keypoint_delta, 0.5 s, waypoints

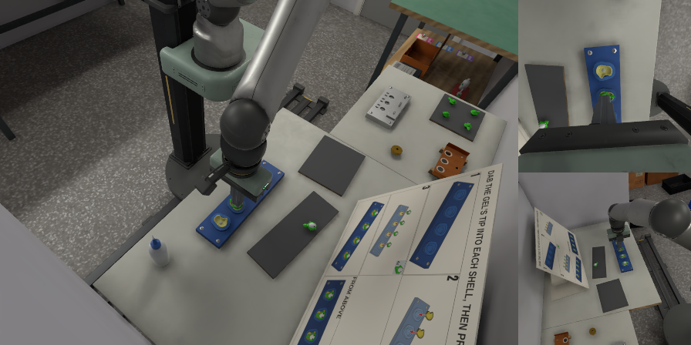R 15 589 352, 0 100 0, -81 0 59, 0. Base. Camera 636, 8 81 58, 99 -10 0

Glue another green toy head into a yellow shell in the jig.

R500509500504500497496500503
